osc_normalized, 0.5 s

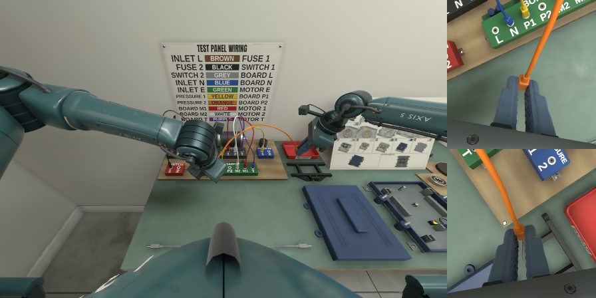R 506 -277 143, 18 25 -95, 93 -35 9, 10. L 402 46 151, 39 -2 -92, -57 -79 -23, 10. Base. Head 0 43. Camera 112 0 517, 73 0 -68, 0 -100 0

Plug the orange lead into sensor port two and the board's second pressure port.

[0.323, 0.026, -0.053, 0.433, -0.118, -0.115, 1.00, 0.164, -0.225, -0.026, -0.378, -0.282, 0.287, 1.00, 0.000, 0.000, 0.000, 0.000, 0.000]
